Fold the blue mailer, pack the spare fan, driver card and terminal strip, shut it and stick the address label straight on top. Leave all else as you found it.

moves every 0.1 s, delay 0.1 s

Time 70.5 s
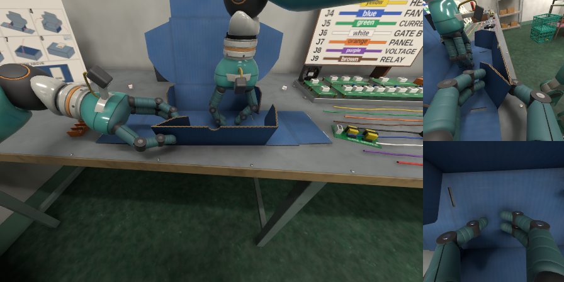C542 R512550329499600501400499499020t500482642i512519644m488519644e577482290 L477545309593536500492520402027t500523645i512479646m488478646e404532237 E500542

L473499508t500498500i500501500m500501500
R504511499499503499500 L471497510t500503501i500496500m500496501
R504490499501515501500m500506503e509493500 L467493509t500507501i500491501m500493501
R503466498503528503500t500494503i500505502m500505502e517483500 L465489507501501501500t500506501i500493501m500495501
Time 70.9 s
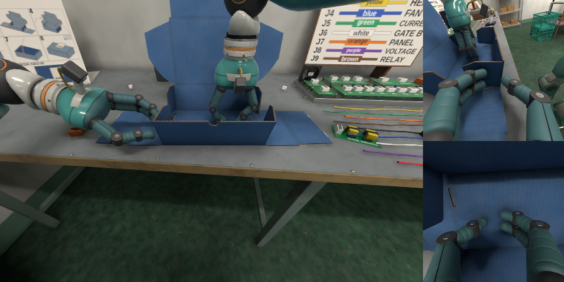C542 R513550328499600501400499503023t500480643i512520645m488521645e577482290 L466543311593537500492520402028t500523645i512479646m488477646e400530238 E500542

R499451496505534505500t500502500i500499500m500499500e519478499 L467486505509503503500t500507500i500493500m500494500
R498455490506535505500t500508499i500493499m500494499 L471488504517506506500t500504500i500496500m500496500
R497472482505536505500t500501500i500499500m500499500 L476491503523508508500t500504500i500496500m500496500
R494484476505536506500t500505499i500496499m500495499 L481491504527509509500t500503500i500496500m500496500
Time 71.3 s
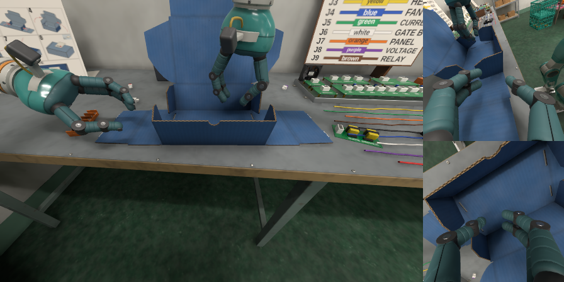C542 R513531325494599511414489550024t500480644i512521646m488521646e584474290 L452537314590543502485536408042t500530645i512471646m488471646e394524239 E500542

R493493472505536506500t500496501i500503501m500502501 L482492504529509510500
R492495469505537506500 L482491504529509510500t500503500i500497500m500497500
R492497468505537505500 L481491504528509510500i500498500
R492498469505536505500 L482493504528509510500t500502500i500498500m500498500
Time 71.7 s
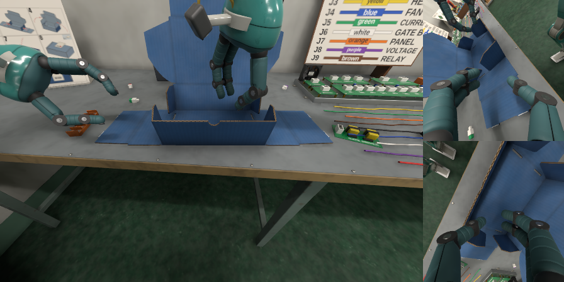C542 R510527313494597523453477585027t500478645i512522646m488522646e587476288 L444533315584553511466567434048t500533645i512468646m488468646e389521237 E500542

R493502473505534505500 L481499503525508509500
R494507478504530505500i500499500m500499500 L479507502521506507500t500501500
R496514486502518503500t500503499i500497499m500497499 L477518502512504504500
R498519494t500502500i500497500m500497500 L478526501
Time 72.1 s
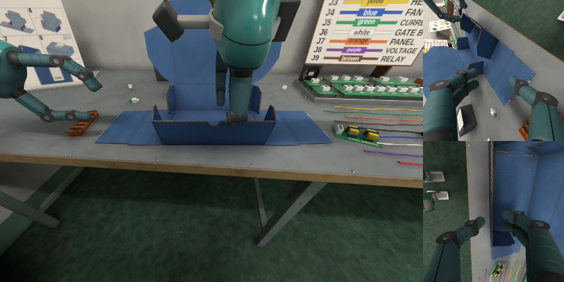C542 R507530302499595531499469595028t500477645i512522646m488522647e582483288 L434535317579558522451580466051t500534645i512467646m488466646e385520232 E500542

R499519500500501500500e499507498 L487519500500500500500
R500518503t500506499i500495499m500495499 L496508500
R501516504t500503501i500496500m500496500
R501515504t500503500
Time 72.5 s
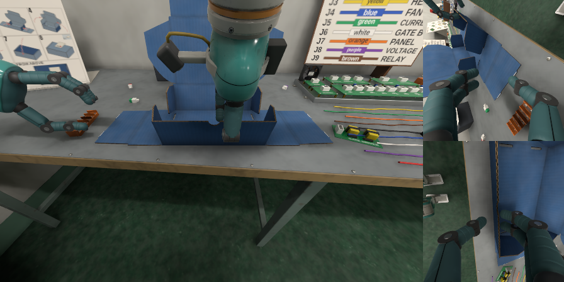C542 R507536303500595532500468595021t500481645i512519646m488518646e582485288 L430540317579558522451580466051t500535645i512467646m488466646e385521231 E500542

R500509503t500501500i500498500m500498500
Rt500509497i500493498m500493498
Rt500501500i500499500m500500501
Rt500503499i500498499m500498499
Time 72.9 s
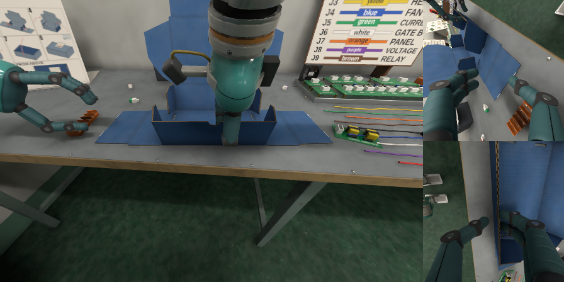C542 R507539304500595532500468595011t500486644i512514645m488514646e582487287 L431540317579558522451580466051t500535645i512467646m488466646e385521231 E500542

Rt500496502i500503501m500503501
R500501500i500502501
Rm500502501
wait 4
R500500499 L500501499
hold
R499500499 L500500499
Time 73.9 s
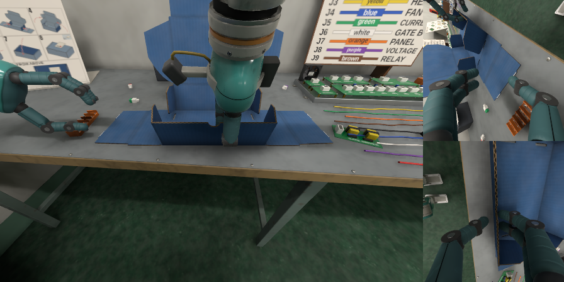C542 R507539303500595531500469595016t500483645i512516646m488516647e582487287 L431540317579558522451580466051t500535645i512467646m488466646e385521231 E500542

hold
hold
Rt500504500i500496500m500496500
Rt500505500i500495500m500495500
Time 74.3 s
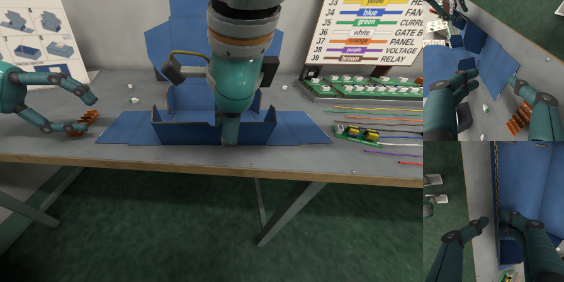C542 R507539303500595531500469595016t500483645i512516646m488516647e582487287 L431540317579558522451580466051t500535645i512467646m488466646e385521230 E500542

Rt500505500m500495500
Rt500505500i500495500m500494500
Rt500505500i500495500m500494500
Rt500505500i500495500m500494500
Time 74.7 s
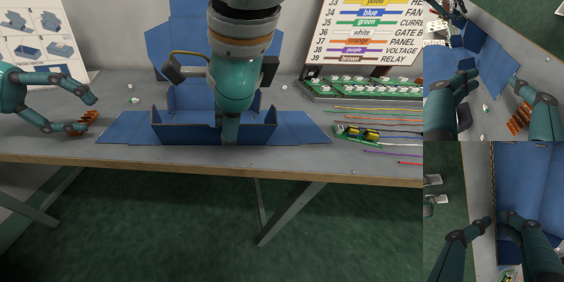C542 R507539303500595531500469595005t500489645i512511647m488511647e582487287 L431540317579558522451580466051t500535645i512467646m488466646e385521230 E500542

R500500500t500505500i500495500m500494500
R500494504496500500500t500504498i500496498m500495498
R500488508491500500500t500514492i500489494m500488493
R499484510490500500500t500524485i500482490m500481489
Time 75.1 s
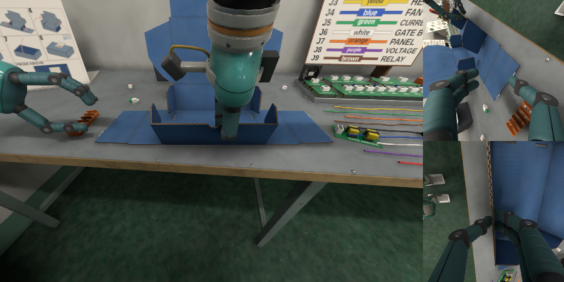C542 R507537304500596527500473596000t500491646i512508647m488507648e581487287 L431540317579558522451580466051t500535645i512467646m488466646e385521230 E500542

R498485509490500500500t500526484i500481490m500480489
R498485509491500500500
R499485510492500500500
R500485510493500500500
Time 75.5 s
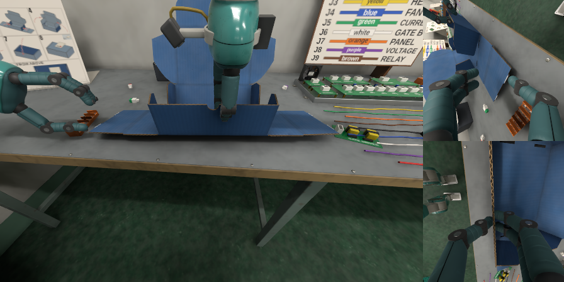C542 R506531308500599513500487599000t500493645i512507646m488507646e580482289 L431540317579558522451580466051t500535645i512467646m488466646e385521230 E500542

R500487509494500500500
R500492506
R500498502499500500500
hold
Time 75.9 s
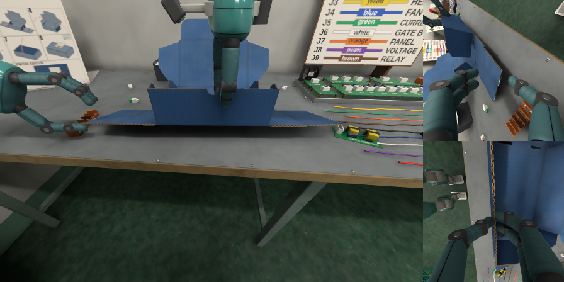C542 R506526311500600507500493600000t500493644i512507646m488507646e578479290 L431540317579558522451580466051t500535645i512467646m488466646e385521230 E500542

R500500500
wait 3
L507503502498495500500
L514506505496491500500
L518507505
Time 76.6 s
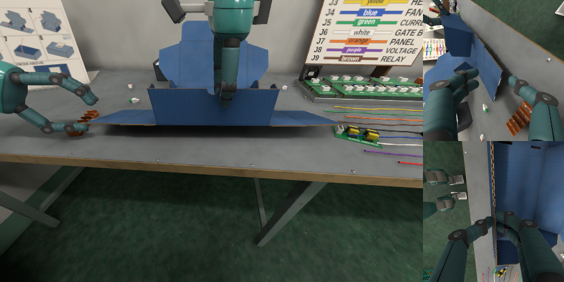C542 R506526311500600506500494600000t500493644i512507646m488507646e578479290 L432540317578558524452580463051t500535645i512467646m488466646e386521230 E500542

L519506505499498500500
L519506505
R500502499 L518506505
R500508495503500500500 L512504503
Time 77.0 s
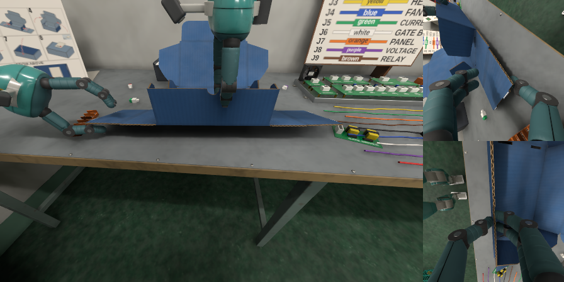C542 R506526311500600506500494600000t500493644i512507646m488507646e578479290 L441544320576559526454578459051t500535645i512467646m488466646e390524232 E500542

R499515490507501500500 L504500501
R499517489509501500500 L501496499
R499517489509500500500 L500492497
R499517490508500500500 L500491496
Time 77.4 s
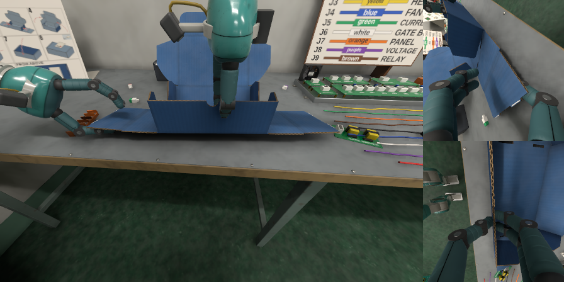C542 R506531308500599515501485599000t500493644i512507646m488507646e580482289 L443544320576559526454578459051t500535645i512467646m488466646e390524232 E500542

R499516492506500500500e501506498 L500492496
R500513497499500500500 L500494498
R501509503492500500500
R501506507487500500500
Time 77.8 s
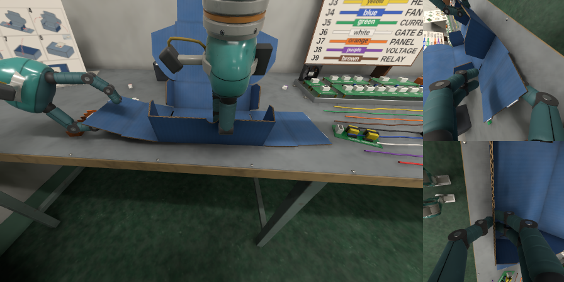C542 R506538305500598522501478598000t500493644i512507646m488507646e580485288 L443540319576559526454578459052t500535645i512467646m488466646e389524231 E500542

R501503509485500500500
R501503506489500500500
hold
L501500500
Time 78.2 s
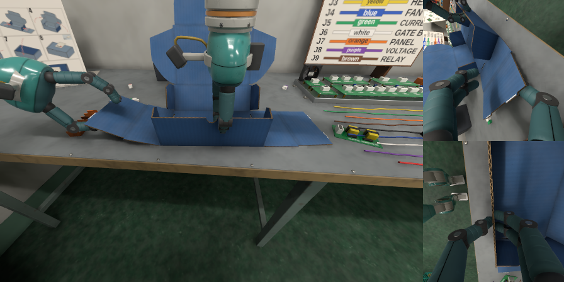C542 R506539307500600504501496600000t500493644i512507646m488507646e579486288 L443540319576559526454579459052t500536645i512467646m488466646e389524231 E500542

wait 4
L500499501t500499500
hold
hold
Lt500498500
hold
L504493500500500501500
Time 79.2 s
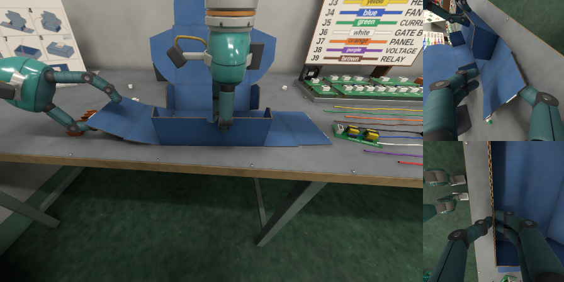C542 R506539307499600504501496600000t500493644i512507646m488507646e579486289 L443540319576559526454579459052t500536646i512467646m488466646e389524232 E500542

L510481500500501503500
L516473500501502504500t500498500e500494513
L519472500501502504500
L522474499501503504500
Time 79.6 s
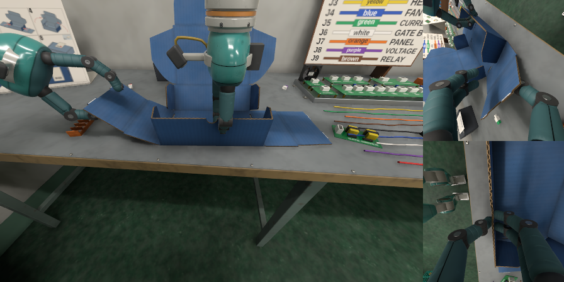C542 R506539307500600504501496600000t500493645i512507646m488507646e579486288 L449530319574562526449576461052t500535646i512467646m488466646e389521237 E500542

L525476499501503505500t500498500
L528478499501503504500
L530481499501504502500
L531485499501504500500
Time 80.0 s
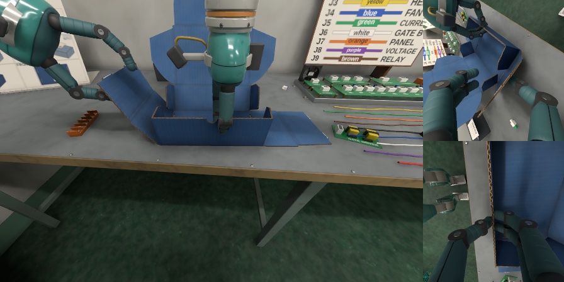C542 R506539307500600504501496600000t500493644i512507646m488507646e579486288 L459522318571566523443574464051t500535646i512467646m488466646e390519243 E500542

L531489499
L529493500
L526497500
L522501500
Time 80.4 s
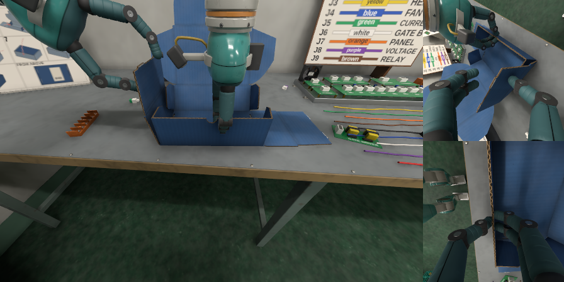C542 R506539307500600504501496600000t500493644i512507646m488507646e579486288 L472518318572566522442574466051t500535646i512467646m488466646e395518251 E500542

L518504500
L516507500t500499499
L516508500
L513507500
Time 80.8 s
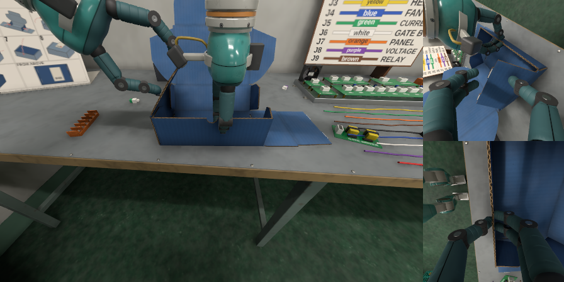C542 R506539307500600504501496600000t500493644i512507646m488507646e579486288 L479520318572566522442574466051t500535645i512467646m488466646e399519253 E500542

L507504500
hold
hold
Lt500500501
hold
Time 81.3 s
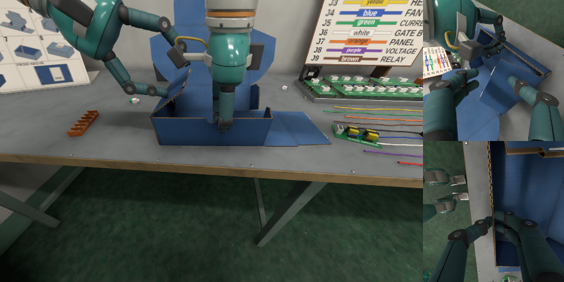C542 R506539307500600504501496600000t500493644i512507646m488507646e579486288 L481521318572566522442574466051t500534645i512467646m488466646e400520254 E500542

hold
hold
Lt500501500
L498500500503503500500
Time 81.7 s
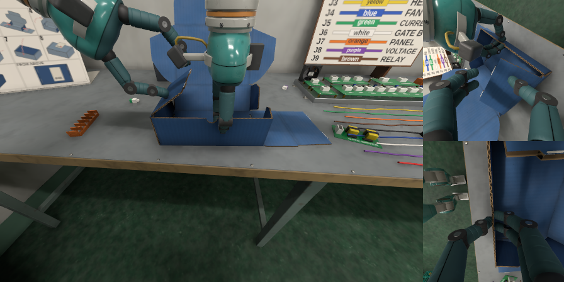C542 R506539307500600504501496600000t500493644i512507646m488507646e579486288 L481521318572566522442574466051t500534645i512467646m488466646e400520254 E500542

L493498500509507500500
L488497500512509501500e493501492
L487496499513510502500t500501501
Rt500513494i500490496m500489496 L484496500513510502500
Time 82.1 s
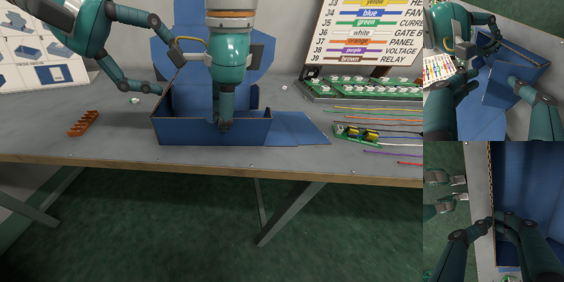C542 R506539307499600504501496600000t500493644i512507646m488507646e579486288 L478519318573564523438577482050t500534645i512467646m488466646e398520252 E500542

Rt500499500i500499500m500499500 L479496500512509501500
Rt500498500i500501500m500501500 L471498501508506501500
Rt500498500i500503500m500503500 L464500501
R501501501t500501500i500501500m500501500 L458501501501501499500
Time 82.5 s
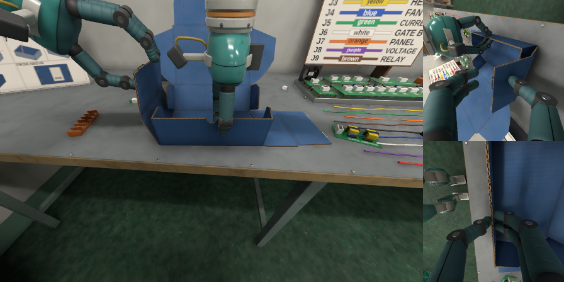C542 R506539307500600504501496600001t500490645i512508646m488508646e579486288 L467518318574562524436577500052t500535646i512467646m488466646e393518248 E500542

R500496501t500500499i500502500m500502500 L455503501500500497500
R500487503t500492500i500508500m500508500 L454507500499500496500t500500499i500499500
R501479505t500488500i500510501m500510500 L455511500499500496500
R504475508500495500500t500492500i500508500m500508500 L458516501500500496500t500501499i500498500m500499500
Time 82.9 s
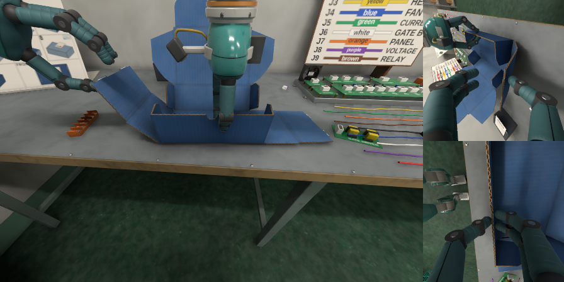C542 R506536308500600504501496600009t500486645i512512646m488512646e579485289 L448520317577559524439580500052t500535646i512466646m488466646e385516239 E500542

R508477511500485500500t500494500i500506500m500506500 L463521501500500495500t500501500i500499500e499506485
R514483514499475499500i500504500m500504500 L471525501500500496500t500502500i500498500m500498500e503509488
R519489517499467499500m500503500 L481529501500500497500
R520494517499464500500t500498500i500503500m500503500 L490524500
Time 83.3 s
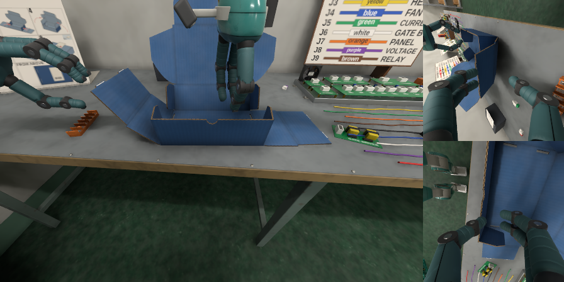C542 R510527313500600503474497597024t500478645i512520646m488520646e581478290 L433529318581553524445583501054t500536645i512465646m488465646e384518233 E500542

R521496518499463500500 L497512500
R521498519499463499500i500502500
R520501520499463499500
R519504521499463500500t500499500m500501500
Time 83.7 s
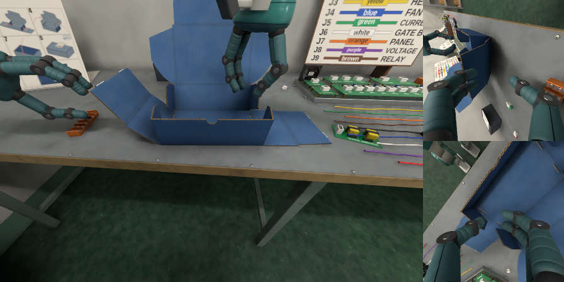C542 R519525321499600502427498569028t500477645i512522646m488522646e586474289 L432533318582553524445584501055t500537645i512464646m488465646e385520231 E500542

R518506522499462500500
R519507522500462500500
R519507522500463500500
R515510517500471499500t500502500i500499500m500498500e501498500
